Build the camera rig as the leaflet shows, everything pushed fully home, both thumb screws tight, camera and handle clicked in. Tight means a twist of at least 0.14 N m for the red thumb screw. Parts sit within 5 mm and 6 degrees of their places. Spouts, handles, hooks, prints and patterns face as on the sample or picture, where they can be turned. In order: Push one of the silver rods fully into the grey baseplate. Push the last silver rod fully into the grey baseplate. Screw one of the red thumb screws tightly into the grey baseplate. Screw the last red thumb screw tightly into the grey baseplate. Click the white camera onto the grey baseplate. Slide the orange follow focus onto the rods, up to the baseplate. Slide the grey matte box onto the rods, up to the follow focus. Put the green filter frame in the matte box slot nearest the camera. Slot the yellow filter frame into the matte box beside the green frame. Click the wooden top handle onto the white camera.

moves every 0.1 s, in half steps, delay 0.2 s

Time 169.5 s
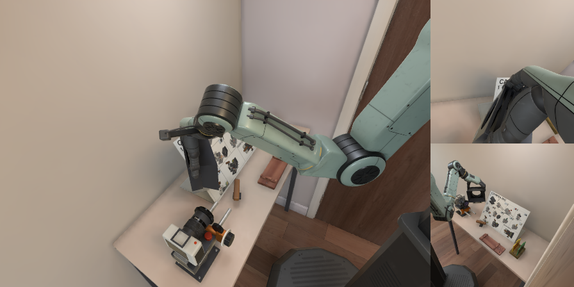C539 R475600362479598502467491594111t520490648i527621649m505619650r484624645e575591339

R569570527496456495500
R562578525494458494500
R548578517494462494500
R532570508494468496500
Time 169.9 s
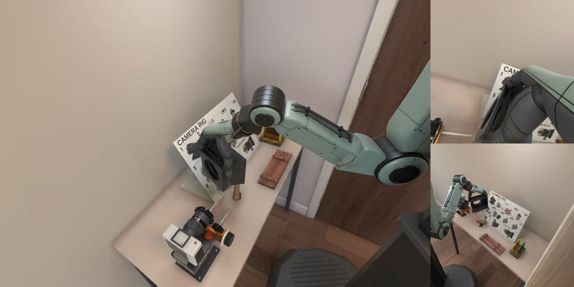C539 R491612368483598493434494574111t520490648i527621649m505619650r484624645e601596341

R513552493495474498500
R498532482497482497500t498542502
R487512475
R483502474
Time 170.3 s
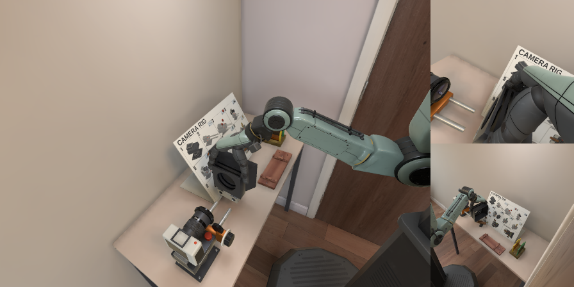C539 R499628369489598484416499555111t520490648i527621649m505619650r484624645e611596339

R490498482
R498498494
hold
hold
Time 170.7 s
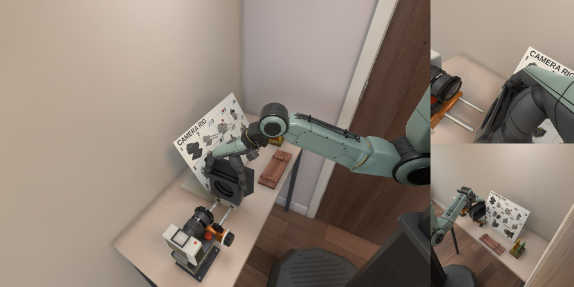C539 R496630364491598484414500552111t519490648i527621649m505619650r484624645e610596340

R496498495
R492498490
R492498488
R491500486
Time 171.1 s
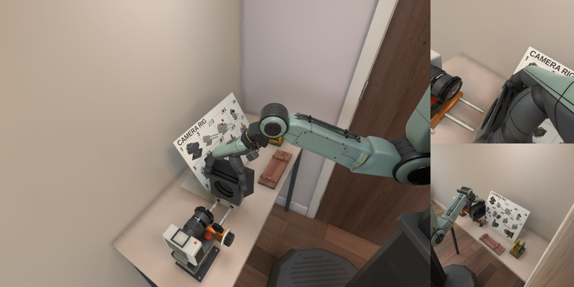C539 R496629363490598484415500552111t519490648i527621649m505619650r484624645e610596340

R491500486
R493498487
hold
R497498497t500543503i500474504
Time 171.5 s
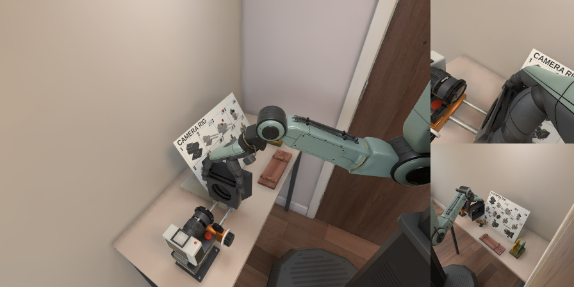C539 R494630361491598484415500552111t519490648i527621650m505619650r484624644e609596340

hold
R500498500
hold
R499498496495500504500
